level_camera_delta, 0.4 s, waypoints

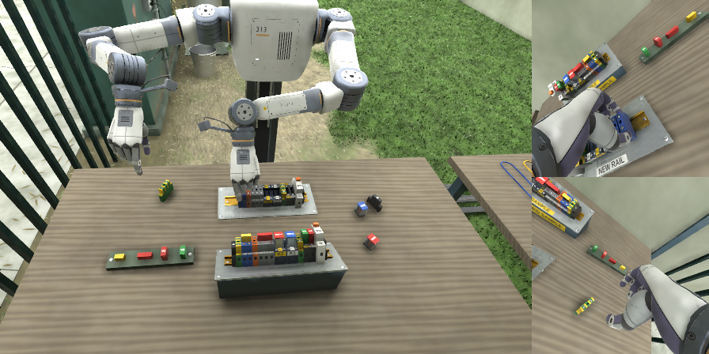R -291 538 556, 1 100 0, 2 0 -100, 40, tips 15 9 125, 15 85 125, 6 44 74, -10 40 66, -21 39 59. L -44 640 548, -1 100 -1, -10 1 99, 22, tips 15 -21 124, 15 -70 125, 7 -45 63, -10 -43 56, -22 -42 51. Base. Camera 693, 4 72 69, 100 -5 0

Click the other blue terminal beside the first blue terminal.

R500502497500500500501t500500500i500500501m500500499r500500500l500500500 L502520500502500499485t501487498i502513497m500501501r500501500l501500500 B500500500
